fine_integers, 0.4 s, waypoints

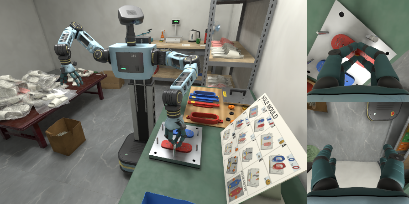R 302 -360 197, 0 0 -100, 0 100 0, 112, tips 19 -66 131, 19 66 131, -19 66 131, -19 -66 131. L 601 383 70, 17 12 -98, 56 -83 0, 0, tips 19 5 131, 19 -7 132, -19 -7 131, -19 6 131. Base. Camera 1185 431 603, -85 -22 -48, -23 97 -3
30241,-36022,19724,-25,-31395,1,11170,1859,-6584,13116,1857,6569,13122,-1857,6569,13122,-1857,-6569,13122,60098,38266,6960,-29261,-9040,-3003,0,1891,548,13132,1857,-669,13159,-1857,-679,13118,-1857,576,13108,0,0,0

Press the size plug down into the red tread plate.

30226,-36025,19725,-28,-31404,6,11170,1859,-6583,13116,1857,6567,13122,-1857,6567,13122,-1857,-6567,13122,60040,38282,6242,-29258,-9039,-3003,0,1891,165,12965,1857,-38,12888,-1857,-154,12918,-1857,63,12862,-5,4,-3
